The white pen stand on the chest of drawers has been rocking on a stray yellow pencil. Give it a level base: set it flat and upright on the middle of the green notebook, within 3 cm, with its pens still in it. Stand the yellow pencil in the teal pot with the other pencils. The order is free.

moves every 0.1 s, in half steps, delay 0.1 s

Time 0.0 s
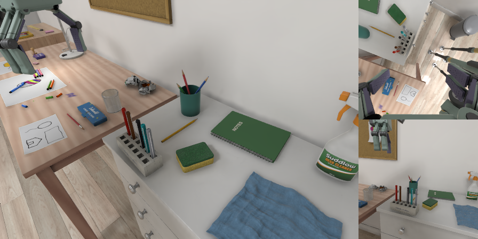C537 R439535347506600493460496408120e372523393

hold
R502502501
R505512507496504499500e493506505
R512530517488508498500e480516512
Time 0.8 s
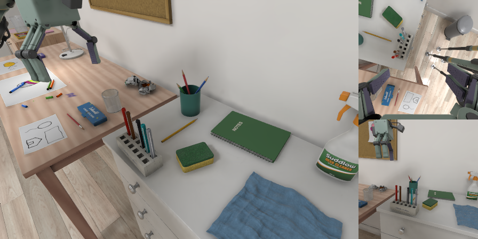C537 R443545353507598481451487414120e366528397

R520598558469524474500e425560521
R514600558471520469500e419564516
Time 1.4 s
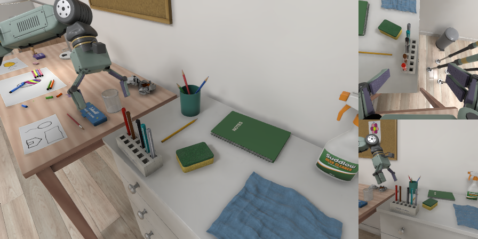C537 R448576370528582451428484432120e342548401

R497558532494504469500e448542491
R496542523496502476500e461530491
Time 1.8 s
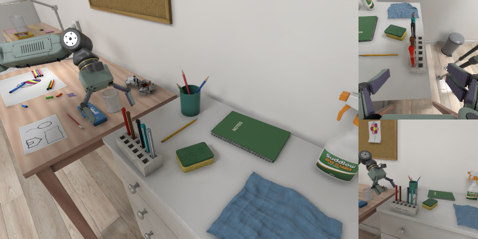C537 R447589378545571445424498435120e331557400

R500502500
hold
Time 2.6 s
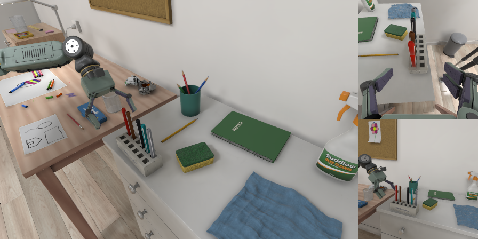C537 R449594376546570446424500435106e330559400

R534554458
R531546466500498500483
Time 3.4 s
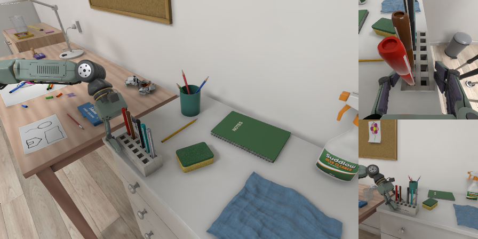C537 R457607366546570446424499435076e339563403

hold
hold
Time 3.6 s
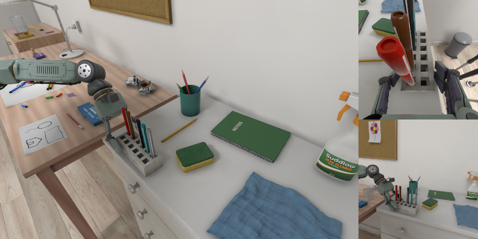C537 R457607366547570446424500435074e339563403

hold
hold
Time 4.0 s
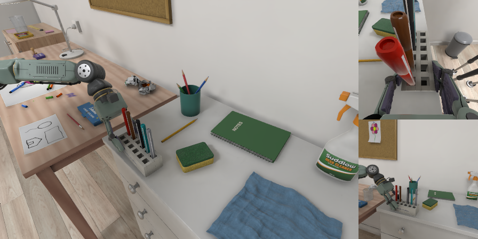C537 R457607366547570446424500435060e338563403

hold
hold
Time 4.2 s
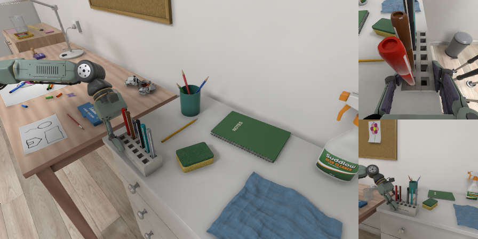C537 R457607366547570446424500435059e338563403

hold
R500486500
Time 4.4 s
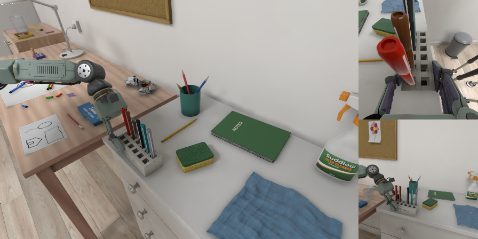C537 R457607366547570446424500435059e338563403

R500474500
R500468500
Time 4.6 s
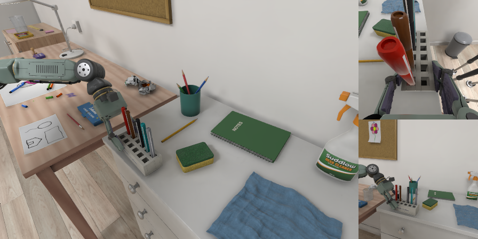C537 R457605366547570446424500435059e338562403

R500470500
R500480500
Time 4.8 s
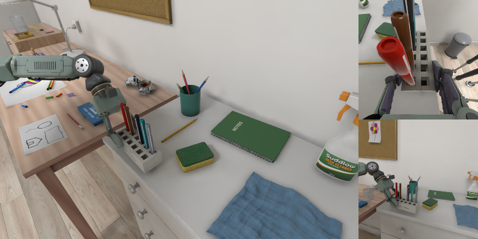C537 R457602366547570446424500435059e338561403

hold
hold
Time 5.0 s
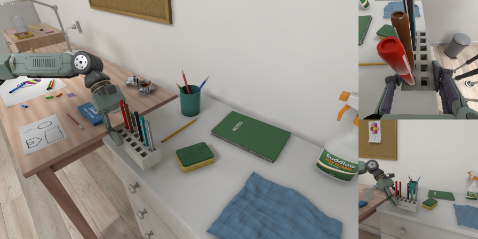C537 R457600366547570446424500435059e339560403

hold
R512490502
R525476505
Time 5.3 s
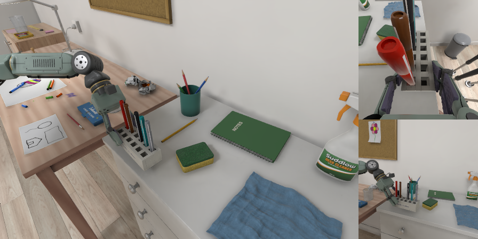C537 R457601366547570446424500435059e339560403

R540464508
R555456512498498499500e552472507
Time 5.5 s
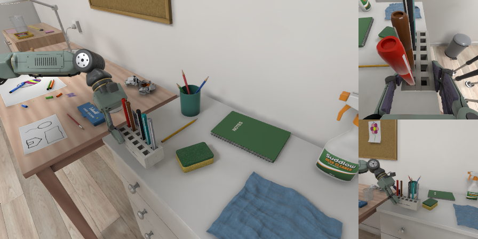C537 R460598366547570446424500435059e341559403

R568456515498492499500e561464504
R580460517498484499500e563468503
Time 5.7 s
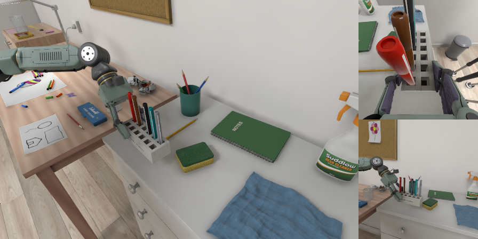C537 R466594367547570446425500434059e347556404

R590470517501478498500
R596480519501474498500
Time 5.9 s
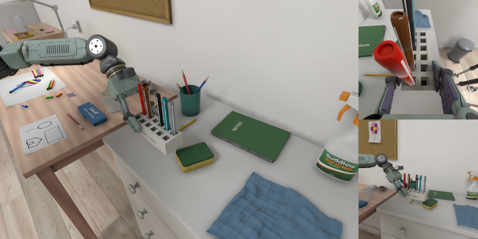C537 R474589369549570448428499431059e354552404

R601490519498472499500
R604498519500470497500
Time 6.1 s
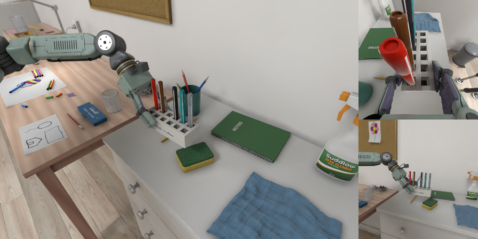C537 R485587371554570453435500424059e361549404

R607504518501468498500
R607508516501468498500
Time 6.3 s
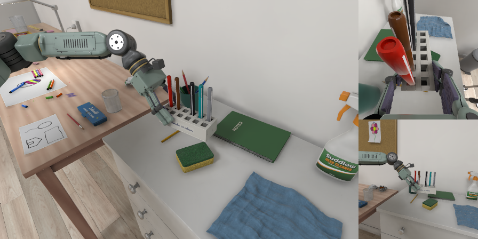C537 R496587373558570459443499418059e370546403

R602514515501470498500
R603518513501470498500
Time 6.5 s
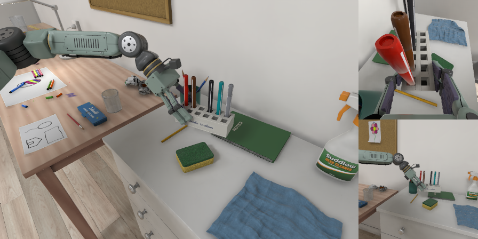C537 R507588375563570466453500412059e379543401

R603518513501472498500
R600518510500474497500
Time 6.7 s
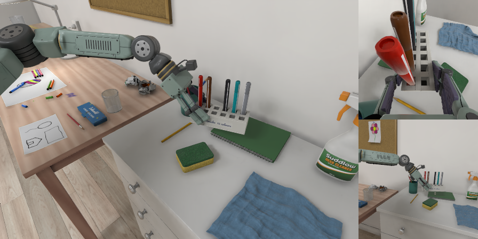C537 R519590376566570473463500407059e388541398

R590522510500480497500
R573524509501486498500
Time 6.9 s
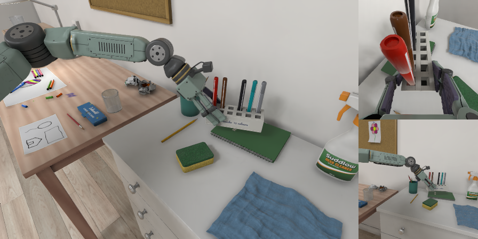C537 R530591377568570479471499404059e398541394

R550522505
R529520503
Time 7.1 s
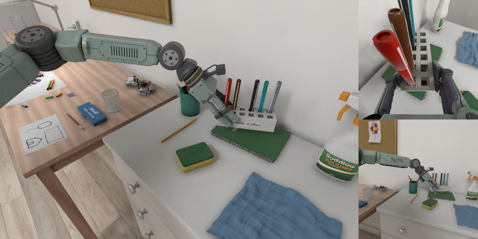C537 R538594378569570483476499403059e406543391

R512514502
hold
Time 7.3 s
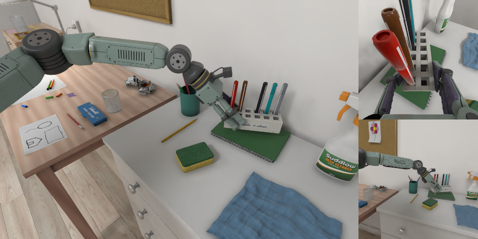C537 R542596378569570484477500403059e409545389

hold
hold
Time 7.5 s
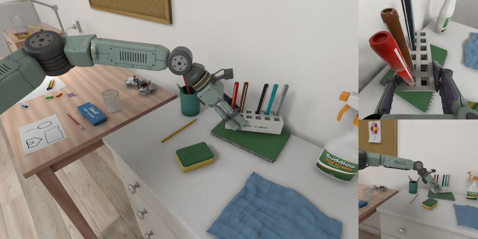C537 R542597378569570484477500403059e410545389

R500510503
R500520503
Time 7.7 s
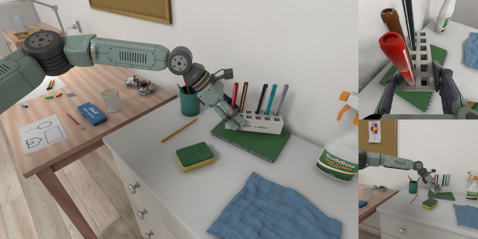C537 R542597378569570484477500403059e409545389

R500526500
R500526500
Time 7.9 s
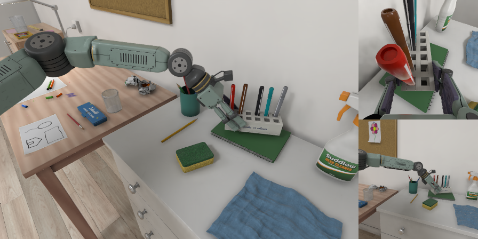C537 R542599379569570484477500403059e410546389

R500520500
R500514500500500500523
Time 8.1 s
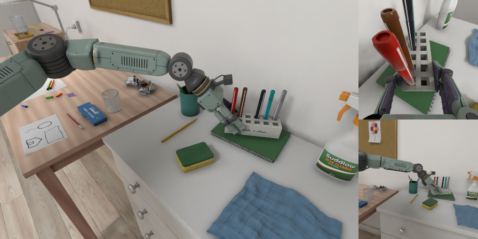C537 R542602379569570484477500403059e410547390

R500508500
hold
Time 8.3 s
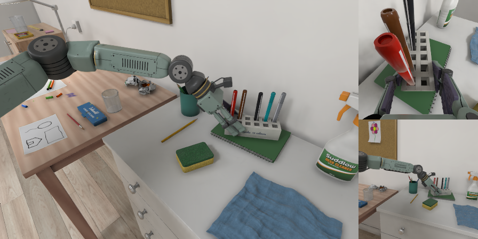C537 R542604379570570484477500403060e410548390

hold
hold
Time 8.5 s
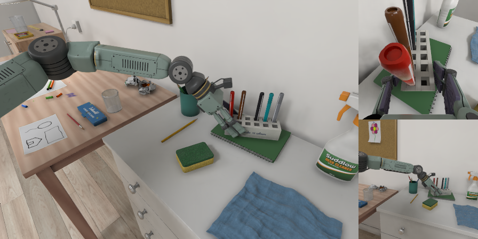C537 R542604379570570484477500403073e410548390

hold
hold
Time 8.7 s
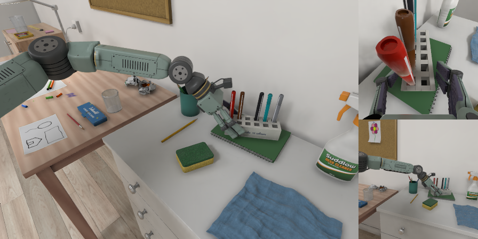C537 R542604379570570484477500403082e410548390

hold
hold
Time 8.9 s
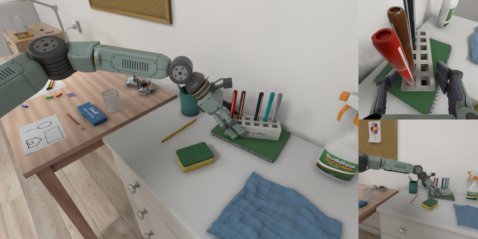C537 R542604379570570484477500403082e410549390

R487488503e490484502
R475476505
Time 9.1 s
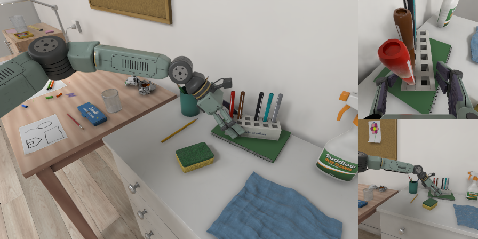C537 R542604379569570484477500403082e410549390

R466470506
R465474502500498503500
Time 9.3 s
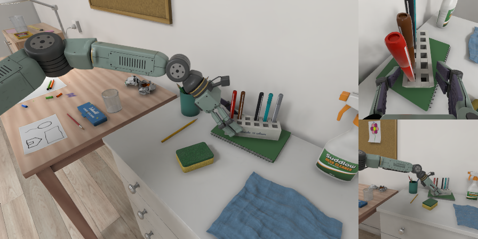C537 R540602379570570484477500403082e407545391

R460480498502488510500
R457488493504480517460e481432482
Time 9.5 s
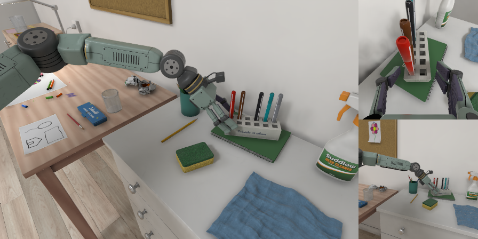C537 R536599380569570485478500402082e404542392

R458492491505476519460e491438477
R460494492503472521460e496450476
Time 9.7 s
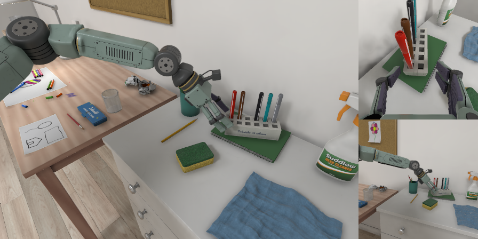C537 R531597379566574490485501401081e402535390

R461492494502470523460e501462477
R461488494501472524460e505472481
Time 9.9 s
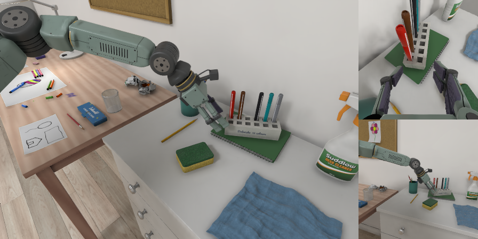C537 R527597378561579498495501400067e401529387

R463486495501472524465e507482485
R463484498499472523500e507488488
